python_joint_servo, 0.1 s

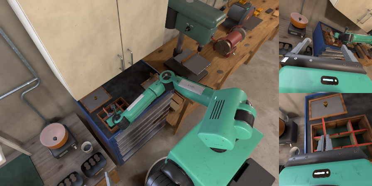R joints 78 -4 -105 84 -151 81 102, 627 160 79, 75 1 -66, 1 -100 -1, 4. L joints -27 11 71 144 -82 79 -14, 302 439 247, 90 -35 -27, -24 -90 37, 110. Torso joints 803. Base. Camera 86 355 1134, 43 -37 -83, -66 -75 -1
right.servo_j([1.361, -0.073, -1.830, 1.473, -2.634, 1.408, 1.781])
right.gripper.move(0.004)
left.servo_j([-0.479, 0.187, 1.242, 2.505, -1.431, 1.380, -0.249])
left.gripper.move(0.110)
torso.move(0.803)
base.move(0.000, 0.000, 0.000)

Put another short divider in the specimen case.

right.servo_j([1.376, -0.080, -1.857, 1.467, -2.617, 1.393, 1.803])
right.gripper.move(0.000)
left.servo_j([-0.478, 0.191, 1.245, 2.506, -1.429, 1.380, -0.242])
torso.move(0.802)
